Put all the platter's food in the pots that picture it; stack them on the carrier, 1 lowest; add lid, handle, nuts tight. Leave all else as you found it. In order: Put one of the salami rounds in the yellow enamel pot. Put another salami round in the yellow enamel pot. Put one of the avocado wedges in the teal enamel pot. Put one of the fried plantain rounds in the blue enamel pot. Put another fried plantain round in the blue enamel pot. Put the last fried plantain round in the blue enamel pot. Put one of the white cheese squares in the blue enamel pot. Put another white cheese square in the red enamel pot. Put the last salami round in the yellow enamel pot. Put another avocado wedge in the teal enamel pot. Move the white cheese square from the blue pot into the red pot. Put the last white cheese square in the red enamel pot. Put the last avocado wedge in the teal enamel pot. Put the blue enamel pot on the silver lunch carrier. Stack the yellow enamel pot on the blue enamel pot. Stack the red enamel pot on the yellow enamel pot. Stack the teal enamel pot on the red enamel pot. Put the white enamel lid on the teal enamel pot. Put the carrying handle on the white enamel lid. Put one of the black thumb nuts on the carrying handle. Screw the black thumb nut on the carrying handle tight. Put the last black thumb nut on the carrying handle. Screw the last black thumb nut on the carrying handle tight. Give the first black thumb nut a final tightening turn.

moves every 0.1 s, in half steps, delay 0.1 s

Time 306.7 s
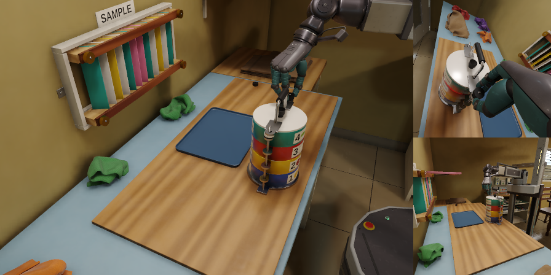C536 R555603444507599489415500447021t516528622i524565623m506565623r491531579l482532570e598556463

R501500501499574499500t501515495i499491498m500494498r500499496l501499496
R503500503500606500500t502517494i498490498m500493497r500499496
R501500501500614500500t503517493i498489497m500494497r500499496l502500496
R500500500501616501500t503516495i498488497m500493498r500499496l502500496
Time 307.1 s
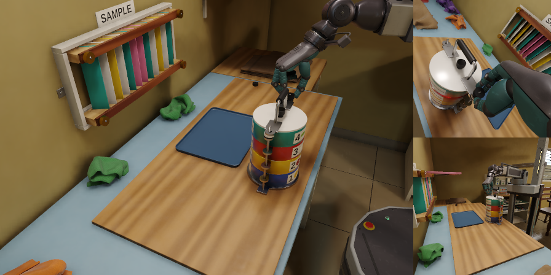C536 R556603444499599486401501512017t514531621i524564623m506563621r491530575l483531565e609556450

R500500500501616501500t502515495i498489497m500494498r500499496l501500496
R500498500503618500500t503515495r500499496l500499496
R500500500503620500500t503514496i498491498m499496499r500499496l500499496
R499500501503620500500t503513496i498492498r500499496l500500497
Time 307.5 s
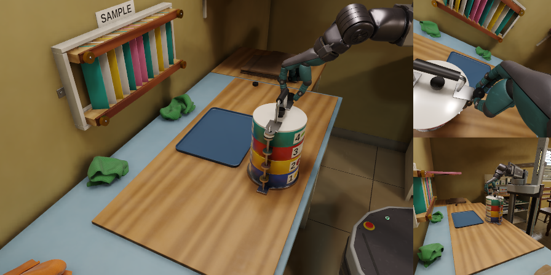C536 R556603444489599491445501583017t514530621i524563623m506562622r491529570l483530560e605556430

R497498500501620499500t503512496m500497499r500499496
R497498500501594499500t503511497i499493499m500498499r500500496l500501498
R499498501501546499500t504510497i499494499r500500496
Rm500498499
